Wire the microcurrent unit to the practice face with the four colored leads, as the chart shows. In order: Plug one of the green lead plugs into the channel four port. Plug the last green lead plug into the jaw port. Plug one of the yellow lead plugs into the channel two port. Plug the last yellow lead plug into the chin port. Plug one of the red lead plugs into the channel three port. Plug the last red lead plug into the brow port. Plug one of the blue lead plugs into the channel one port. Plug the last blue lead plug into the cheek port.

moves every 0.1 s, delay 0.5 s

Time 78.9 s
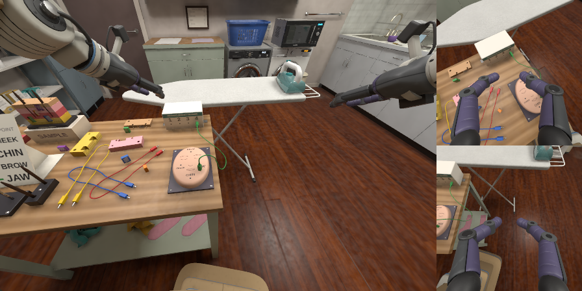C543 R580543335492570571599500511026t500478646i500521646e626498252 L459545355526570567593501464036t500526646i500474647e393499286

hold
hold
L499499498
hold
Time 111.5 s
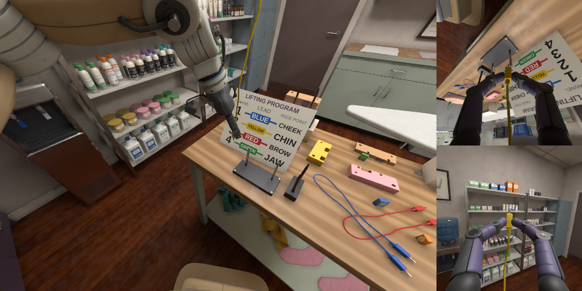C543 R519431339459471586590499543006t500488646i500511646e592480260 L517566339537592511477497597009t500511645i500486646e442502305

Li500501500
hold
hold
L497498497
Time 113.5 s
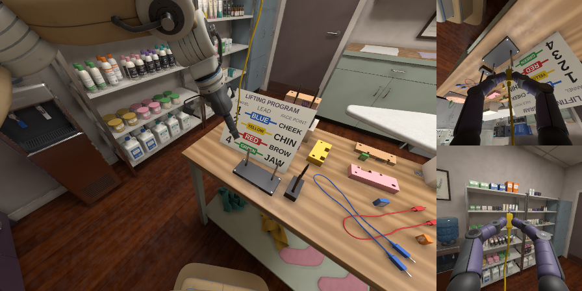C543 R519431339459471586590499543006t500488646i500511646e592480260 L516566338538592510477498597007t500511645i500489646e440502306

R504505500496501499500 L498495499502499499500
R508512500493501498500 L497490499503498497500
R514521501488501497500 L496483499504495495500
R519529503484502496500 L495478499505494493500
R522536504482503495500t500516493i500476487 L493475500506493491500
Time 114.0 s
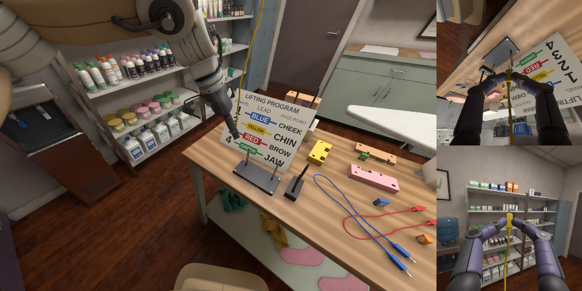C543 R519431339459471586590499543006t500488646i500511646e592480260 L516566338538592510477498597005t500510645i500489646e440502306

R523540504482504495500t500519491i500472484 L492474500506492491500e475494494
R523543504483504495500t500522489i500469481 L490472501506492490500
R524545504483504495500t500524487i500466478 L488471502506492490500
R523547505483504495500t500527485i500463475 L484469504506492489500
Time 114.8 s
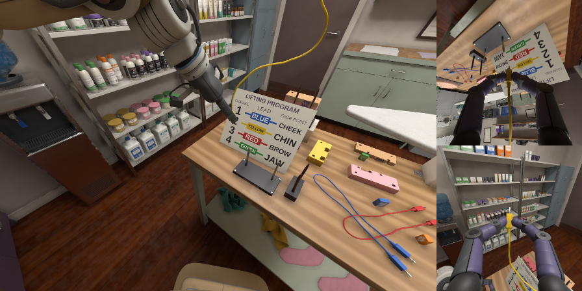C543 R533455342463506593593505537006t500489646i500511646e598481258 L512552339550582528462492592005t500510645i500489646e425499303

R522546504486506495500e504500497 L472475508502495492500
R522546504486506495500e502501500 L471476509502495493500
R522547505486506495500e500501502 L471476509502495493500
R522546505486506495500e499503505 L473478508502496493500
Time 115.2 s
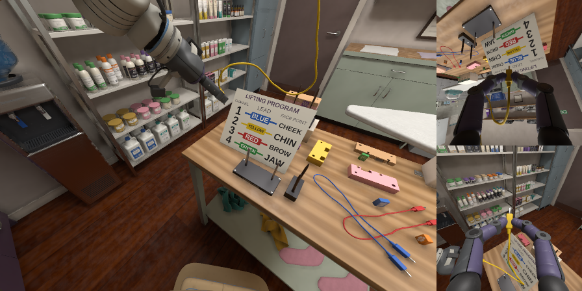C543 R543476345470529591595506529005t500489646i500511645e602484260 L504539342558571540450492586005t500510645i500489646e413499299

R522545505487506495500t500525486i500464476e498503507 L475479507502496493500
R518537503490505496500t500522488i500467479e497502505 L481484505501497495500
R513525502493504497500t500520490i500470483 L487488503501498497500
R507512500496503498500t500515493i500476488 L494493501500499498500
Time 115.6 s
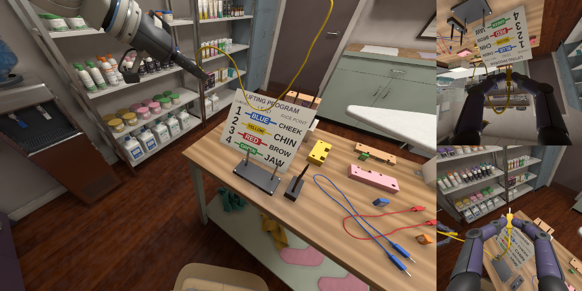C543 R552496348480548586598504520005t500489646i500511645e605484258 L493529346562562547443495582005t500510645i500489646e401501295

R503503499t500512495i500480491 L498497499500499499500
Ri500480490
hold
Rt500513494
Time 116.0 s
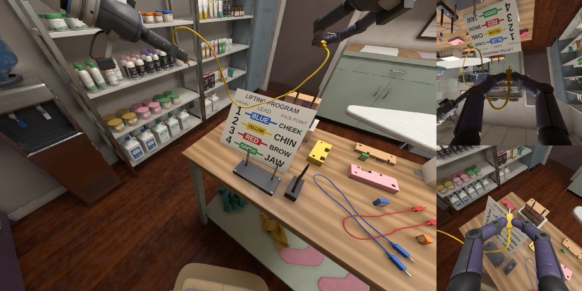C543 R561515350490563577599501512005t500489646i500511646e605485260 L482521349565555552438499578005t500510645i500489646e393504290

hold
L502498499
hold
hold
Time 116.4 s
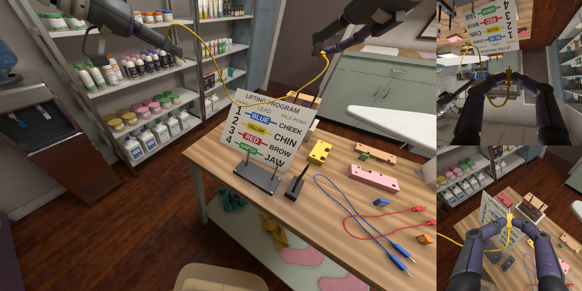C543 R563519350493566575600499509006t500488646i500511646e604485261 L481519350565554553437500578005t500510645i500489646e392505290

hold
B499497497
B497487488
B494472476
B491459465
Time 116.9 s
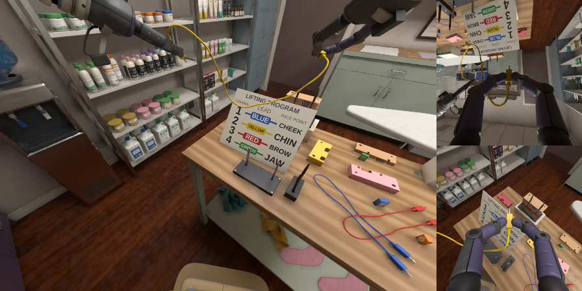C543 R563519350493566575600499509006t500488646i500511646e604485261 L481519350565554553437500578005t500510645i500489646e392504290

B489449456
B487445452
B486444451
B487448454
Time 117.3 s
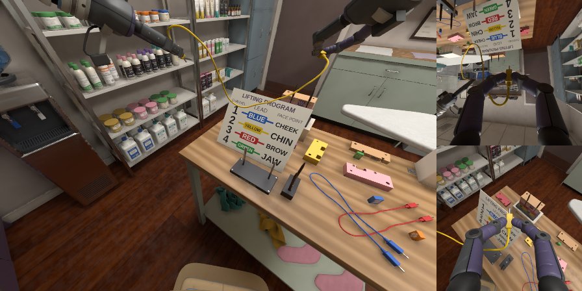C543 R563518350494566575600499509006t500488646i500511646e604485261 L481519350566554553437500578005t500510645i500489646e392504289

B490455460
B493466470
B496481484
R495499500 B499490492
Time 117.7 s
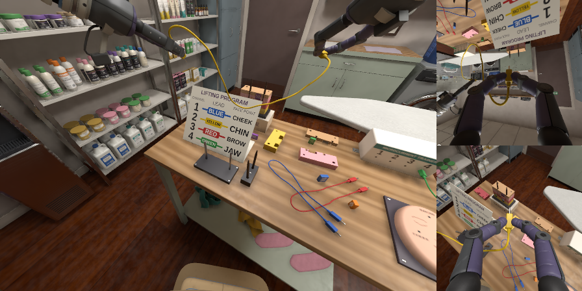C543 R563519350493566575600500509006t500488646i500511646e604485260 L481519350565554553437500578005t500510645i500489646e391504289

B501484487
B502471475
B502457465
B502447456
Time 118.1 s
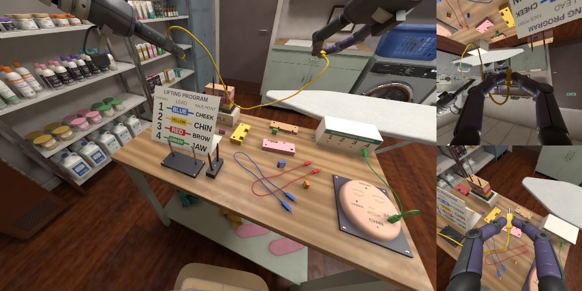C543 R563519350493566575600500509006t500488646i500511646e602485261 L481519350565554553437499578005t500510645i500489646e390505290

B502442451
B502442451
B502445455
B502453461
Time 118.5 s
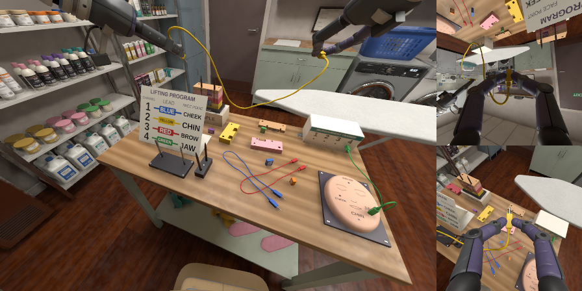C543 R564519350494566575600499509006t500488646i500511646e604485262 L482519350566554553437500578005t500510645i500489646e391504288

B501467472
B501482485
hold
hold
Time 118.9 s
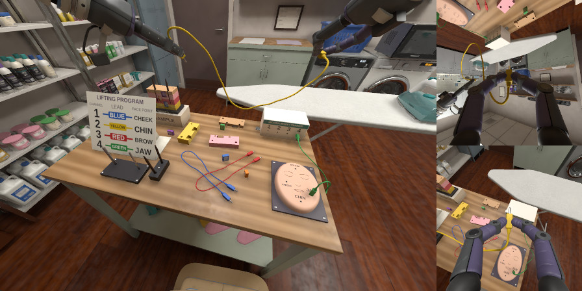C543 R563519350493566575600499509006t500488646i500511646e604485260 L481519350565554553437500578005t500510645i500489646e392504290

hold
hold
hold
hold
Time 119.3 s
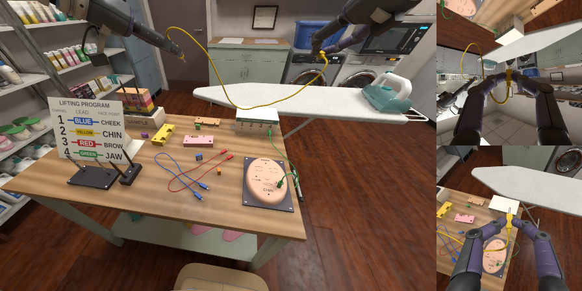C543 R562519350493566575600500509006t500488646i500511646e602485261 L480519350565554553437499578005t500510645i500489646e390505290

hold
hold
hold
Li500539473
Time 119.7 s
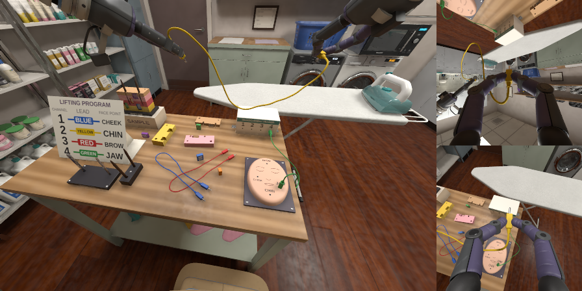C543 R563519350493566575600499509006t500488646i500511646e604485261 L481519350565554553437500578005t500510645i500489646e392504290

hold
R501499499 L502500498
R501503500 L508505494499501502500
R501508501 L517511489498503504500
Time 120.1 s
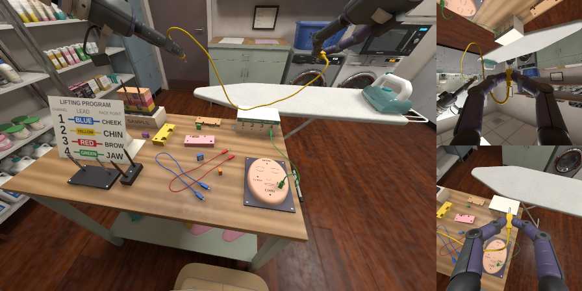C543 R563519350493566575600499509006t500488646i500511646e604485261 L481519350565554553437500578005t500510645i500489646e392504290

R502513503 L527518483497504507500
R502518505 L535524479496505509500
R503523506 L539528476495506510500
R503526507 L540529476495507510500
R503528507 L539529476495507509500
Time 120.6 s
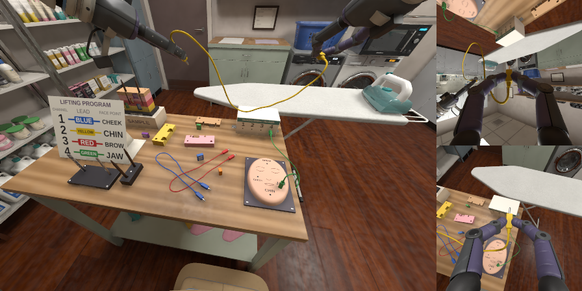C543 R563521351494566575600499509006t500488646i500511646e605486261 L484522348565557551438499579005t500510645i500489646e394504291

R502528508500499500500 L539529475495507509500e540492511
R502528508 L539529475495507509500
R502528507 L539528476495508509500
R502527507 L538529476494508508500
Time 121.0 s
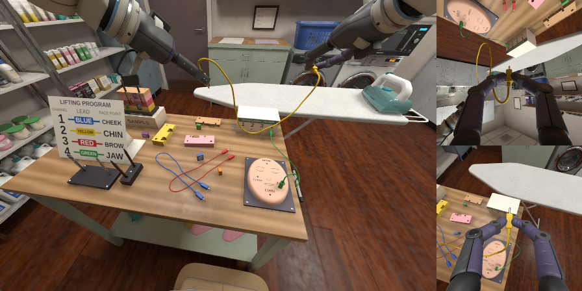C543 R564529353494566575600499509006t500488646i500511646e606489264 L497532340561567543444497583005t500510645i500489646e403500295

R501528508 L539529476494508508500
R501527508 L538528476495508507500
R501527508 L537529476495508507500
R501528508 L536533477495508507500
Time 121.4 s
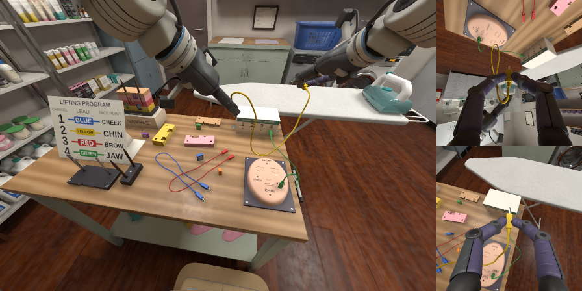C543 R565541357493566575600499510006t500488646i500511646e609495268 L514545330555577532453496588005t500510645i500489646e420497300

R501528508500499501500 L533537480495507506500
R501527507 L525543484496505504500
R501524507 L517546489497504502500e523523505
R500519506 L507547493e513525508
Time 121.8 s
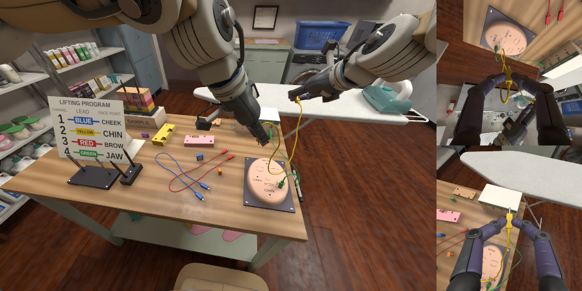C543 R565553361493566575600499510006t500488646i500511646e610501272 L530558320548586519465499593005t500510645i500489646e440498303

R499514504 L501545497
R499510502e498505504 L498535498
R499507501 L498522499
R499503500 L498510499500500500500
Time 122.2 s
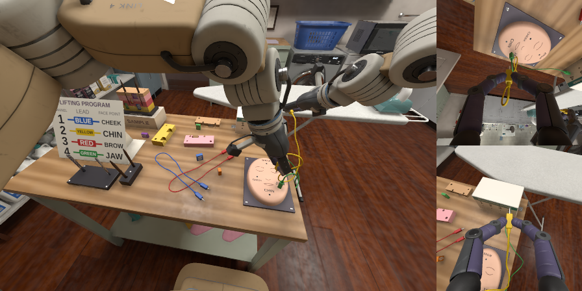C543 R566566365492566574599500511006t500488646i500511646e611508276 L542575312541591509473503596005t500510645i500489646e457505303

hold
R500498499
hold
hold
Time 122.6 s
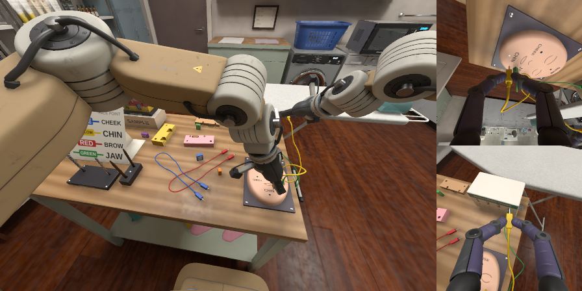C543 R566572367492566574599500511006t500488646i500511646e611512278 L544592311541591508474504597005t500510645i500489646e462515306

hold
hold
hold
Rt500514494i500481491
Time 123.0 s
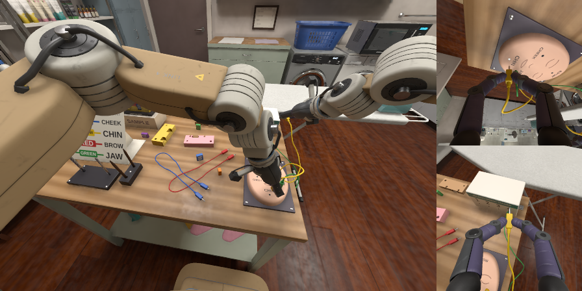C543 R567573367492566574599500511006t500488646i500511646e611512279 L544594311541591508474504597005t500510645i500489646e462517307

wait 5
L498506499501500500500
L497512499
L498511499
L498507499
L499505499
L499504499
L499503499
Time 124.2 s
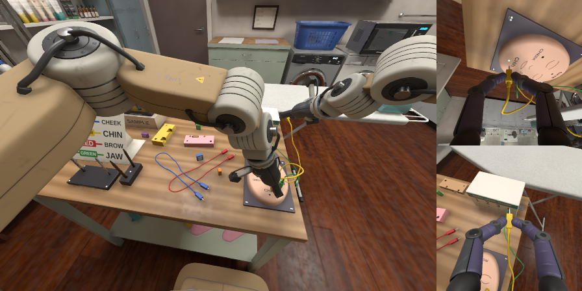C543 R567573367492566574599500511006t500488646i500511646e611512279 L543596311541591508474503597005t500510645i500489646e462517307

hold
hold
hold
L499501499
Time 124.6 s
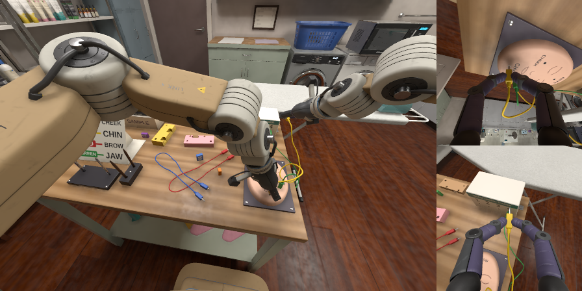C543 R567573367492566574599500511006t500488646i500511646e611512279 L543600311541591508474503597005t500510645i500489646e462520308

L499503499
hold
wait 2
L498502499
L498503499
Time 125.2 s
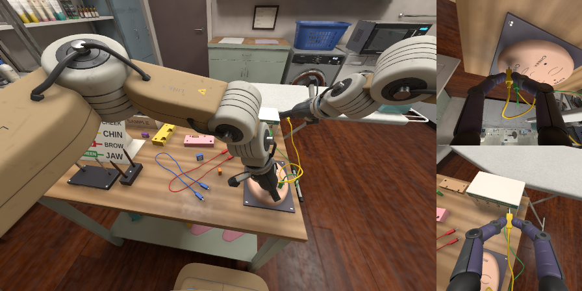C543 R567573367492566574599500511006t500488646i500511646e611512279 L543600311541591508474503597005t500510645i500489645e462520308

L498504499t500475486
L499505499
L499506499
L499507499
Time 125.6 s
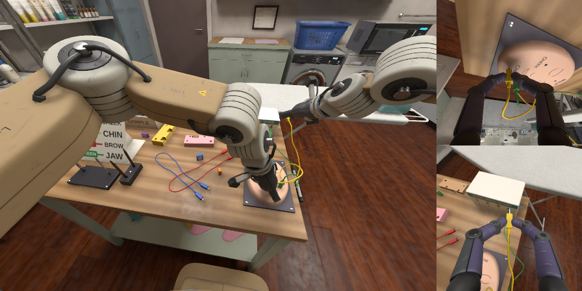C543 R567573367492566574599500511006t500488646i500511646e611512279 L543601311541591508474503597005t500510645i500489645e462521308

L498508499
L498509499
hold
hold
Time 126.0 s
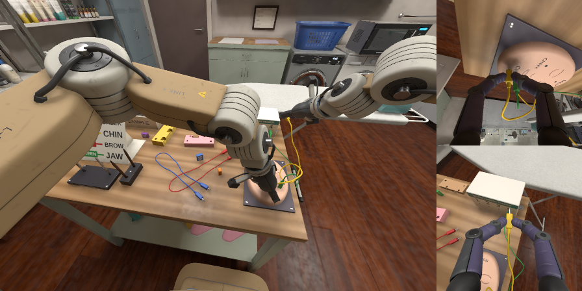C543 R567573367492566574599500511006t500488646i500511646e611512279 L543601311542591509474503597005t500510645i500489645e462521308

L499503499
L499500499
L499498499
L499497499
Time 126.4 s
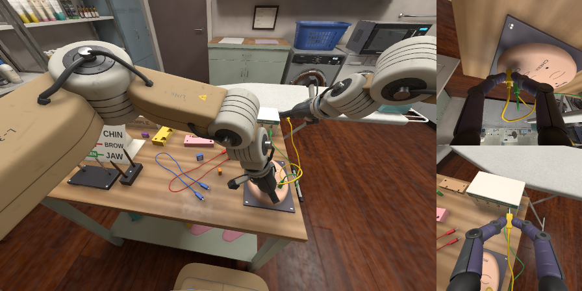C543 R567573367492566574599500511006t500488646i500511646e611512279 L543603311542590509474503597005t500510645i500489645e462522309

L498497499
hold
hold
L499497499t500486494i500522489
Lt500500499i500501500
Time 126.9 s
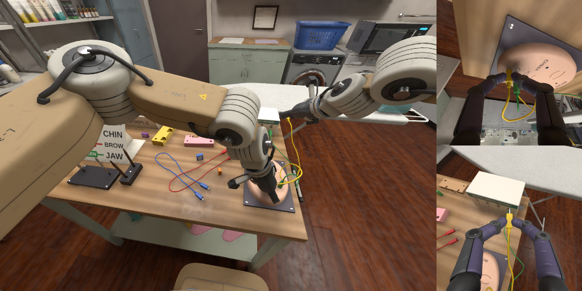C543 R567573367492566574599500511006t500488646i500511646e611512279 L543602311541591508474503597005t500511645i500489645e462522308

Lt500502500i500498500
Lt500504500i500497500
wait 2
Li500499500
Lt500501500i500498500
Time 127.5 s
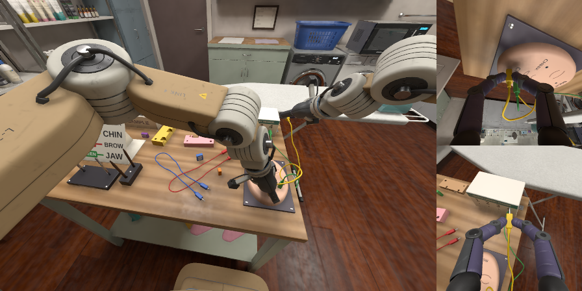C543 R567572367492566574599500511006t500488646i500511646e611512279 L543602311541591508474503597008t500512645i500488646e462522308

L496494499t500506500i500494500
L493485498i500494501
L488472497
L482461497501499500500
L474458502501498499500
L466461509502496498500i500499500e462476500
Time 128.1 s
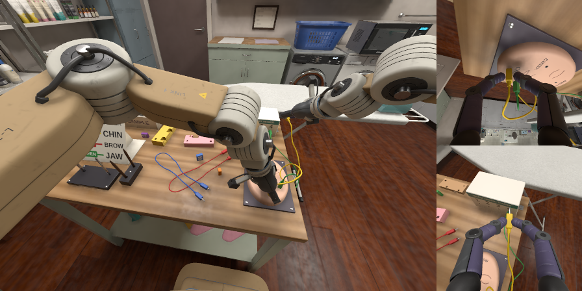C543 R567573367492566574599500511006t500488646i500511646e611512279 L543602311541591508474503597015t500516645i500485646e462521308

R496500500500501500500 L460466516503494497500t500501501e455481500
R491502501499502502500 L458471519503493496500e453487499
R484505502498504504500 L457474520503493496500
R478508504497506506500 L456474521503492496500
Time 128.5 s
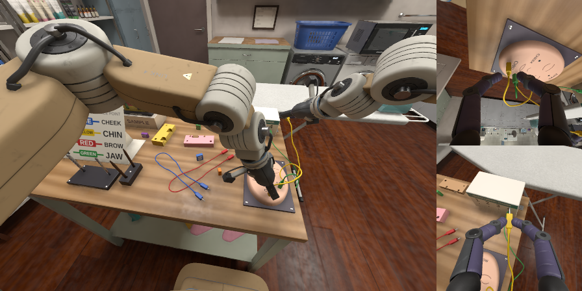C543 R567573367492566574599500511006t500488646i500511646e611512279 L539592311542590509474502596026t500521645i500480647e457515308

R473511505496507507500 L457475521503493496500
R469513506495509508500 L457474522503493495500
R468514506495509509500 L458474521503493495500
R468517506496509509500 L458474521504492495500
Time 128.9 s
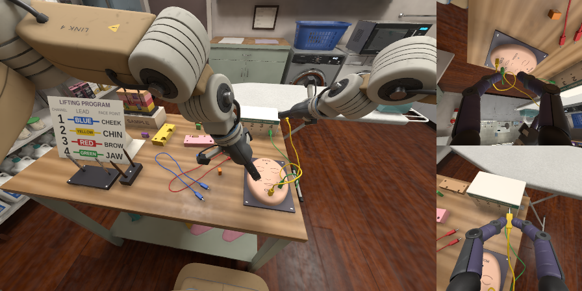C543 R565573368492567574600501510006t500488646i500511646e610512280 L524577317545588516466500594027t500522646i500479647e439507308

R473520507496508507500 L459475520504493495500e461502483
R478524509497507506500 L459474521503493495500e462503481
R485527510498505505500t500517492i500477488 L459475521503493495500
R493531510499503503500t500520490i500473485 L459475521503493495500
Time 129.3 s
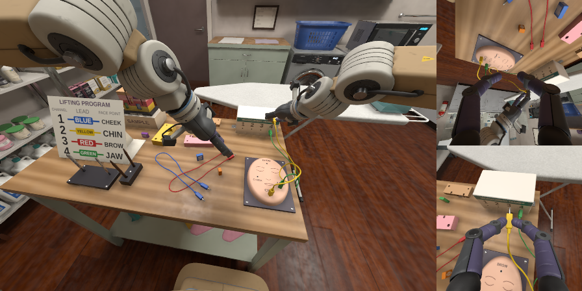C543 R553579370493571570599513497006t500488646i500511646e597516288 L504565328549583527455498589027t500522646i500479647e413505303

R499529508t500522488i500470482 L461474520503494495500
R501523506t500525486i500466479 L463476519503494495500
R502517505t500524487i500468480 L469480516502495495500
R502512503t500517491i500475487 L478485511502496496500
